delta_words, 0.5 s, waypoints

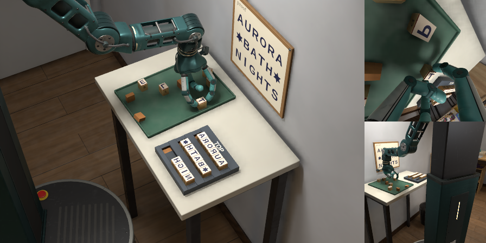R 20 1327 1282, 23 88 -42, 43 -48 -76, 39, tips 0 30 107, 23 13 153, -24 14 153. Base. Camera 1357, -2 74 67, 100 2 0

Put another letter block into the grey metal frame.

R right 0 tipaway 0 close 22t500500500i482490498m517491499 B500500500
